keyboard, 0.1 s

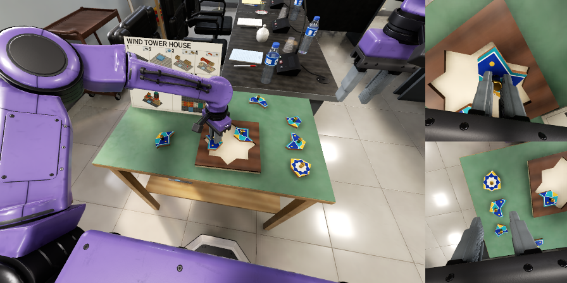R 318 243 307, 0 100 0, -98 0 17, 40. L 11 497 379, -1 100 0, -63 0 77, 15. Base. Camera 574, 0 81 59, 100 0 0

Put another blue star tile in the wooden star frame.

L> f5 x15
